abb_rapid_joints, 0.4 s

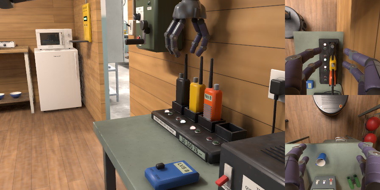R joints 92 26 -83 99 93 -98 -17, 617 17 282, 0 0 -100, 0 100 0, 151, tips 22 -87 176, 22 87 176, -22 87 176, -22 -87 176. L joints -46 107 16 23 -64 94 31, 390 904 270, -15 0 -99, 2 100 0, 65, tips 22 42 176, 22 -42 176, -22 -42 176, -22 42 175. Torso joints 666. Camera 1254 396 364, -90 35 -25, 37 93 -1
T_ROB_R: MoveAbsJ [91.8,25.5,-82.9,98.7,92.8,-97.6,-16.6], vmax, fine, tool0;
T_ROB_R: g_MoveTo 151.3;
T_ROB_R: Set_thumb [22.1,-87.4,176.0];
T_ROB_R: Set_index [22.1,87.2,176.1];
T_ROB_R: Set_middle [-22.1,87.2,176.1];
T_ROB_R: Set_ring [-22.1,-87.2,176.1];
T_ROB_L: MoveAbsJ [-46.4,107.0,16.2,23.2,-64.1,93.8,30.9], vmax, fine, tool0;
T_ROB_L: g_MoveTo 65.1;
T_ROB_L: Set_thumb [22.2,42.2,175.6];
T_ROB_L: Set_index [22.1,-42.0,175.5];
T_ROB_L: Set_middle [-22.1,-41.8,175.9];
T_ROB_L: Set_ring [-22.1,42.0,175.4];
Set_torso [665.9];

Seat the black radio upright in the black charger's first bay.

T_ROB_L: MoveAbsJ [-30.6,107.1,11.4,31.6,-72.4,98.1,36.6], vmax, fine, tool0;
T_ROB_L: g_MoveTo 65.6;
T_ROB_L: Set_thumb [22.2,42.5,175.6];
T_ROB_L: Set_index [22.1,-42.5,175.6];
T_ROB_L: Set_ring [-22.1,42.4,175.4];
